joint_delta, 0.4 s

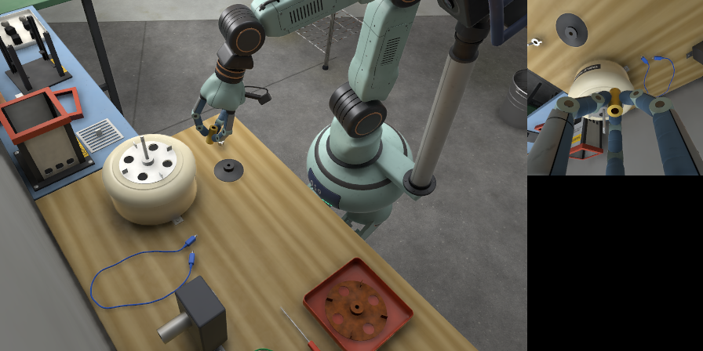R joints 14 -17 112 4 58 -41, 367 -77 249, 28 -5 -96, 86 45 23, 13, tips 0 -14 146, 13 7 146, -13 8 146. Torso joints 145. Base. Camera 720 540 955, -41 -49 -77, -80 60 4

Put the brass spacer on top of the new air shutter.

R559667244502659467487t500510495i488493493m512493493 B500500500
